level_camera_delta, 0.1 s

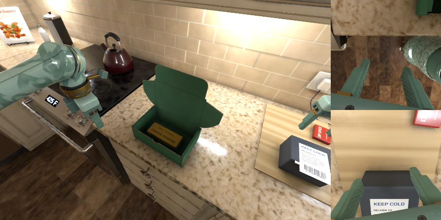R 520 392 290, -1 100 0, 94 1 -34, 73. L -235 363 307, 0 100 1, 70 1 -71, 50. Base. Head 0 46. Camera 511, 0 72 70, 100 0 0

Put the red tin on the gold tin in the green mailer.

R544501511501524499500 L500500500 B500500500
